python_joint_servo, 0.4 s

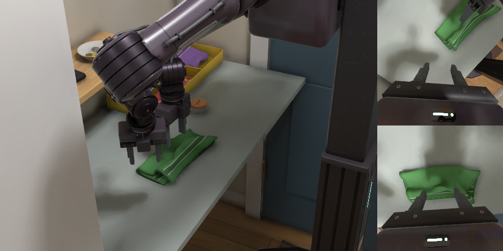R joints 38 6 -73 67 -70 -50 137, 377 34 77, 0 0 -100, -7 -100 0, 69. L joints 52 70 -98 114 -38 -22 64, 345 232 143, 15 -21 -97, -82 -57 0, 55. Torso joints 886. Base. Camera -323 1167 995, 42 -72 -55, -88 -48 -3
right.servo_j([0.661, 0.102, -1.277, 1.161, -1.221, -0.866, 2.391])
right.gripper.move(0.069)
left.servo_j([0.913, 1.215, -1.703, 1.991, -0.660, -0.388, 1.124])
left.gripper.move(0.055)
torso.move(0.886)
base.move(0.000, 0.000, 0.000)

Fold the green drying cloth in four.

right.servo_j([0.650, 0.237, -1.357, 1.355, -1.130, -0.869, 2.261])
right.gripper.move(0.054)
left.servo_j([0.845, 1.176, -1.724, 1.972, -0.525, -0.427, 1.098])
left.gripper.move(0.058)
